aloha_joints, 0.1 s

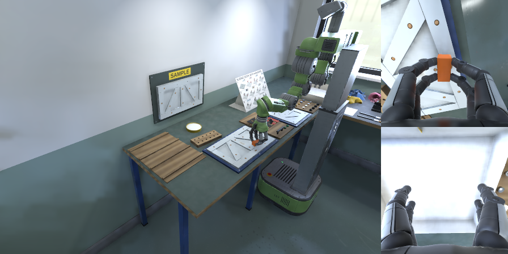R joints 80 -19 88 45 116 152 -54, 149 -600 130, 0 0 -100, 0 100 0, 126, tips 18 -74 147, 18 74 147, -18 74 147, -18 -74 147. L joints 88 -17 75 53 124 143 15, 95 607 75, 0 0 -100, -94 35 0, 21, tips 19 18 145, 18 -19 145, -18 -19 145, -18 18 146. Torso joints 688. Base. Camera -385 1633 809, 62 -59 -51, -69 -72 0
[1.537, -0.300, 1.302, 0.927, 2.158, 2.503, 0.267, 0.17, 0.019, 0.018, 0.145, 0.018, -0.019, 0.145, -0.018, -0.019, 0.145, -0.018, 0.018, 0.146, 1.402, -0.324, 1.528, 0.792, 2.030, 2.656, -0.942, 1.00, 0.018, -0.074, 0.147, 0.018, 0.074, 0.147, -0.018, 0.074, 0.147, -0.018, -0.074, 0.147, 0.688, 0.000, 0.000, 0.000]

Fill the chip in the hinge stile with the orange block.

[1.549, -0.277, 1.245, 0.965, 2.152, 2.510, 0.424, 0.05, 0.019, -0.005, 0.134, 0.017, 0.016, 0.125, -0.019, 0.015, 0.126, -0.019, -0.017, 0.128, 1.402, -0.324, 1.528, 0.792, 2.030, 2.656, -0.942, 1.00, 0.018, -0.074, 0.147, 0.018, 0.074, 0.147, -0.018, 0.074, 0.147, -0.018, -0.074, 0.147, 0.688, 0.000, 0.000, 0.000]
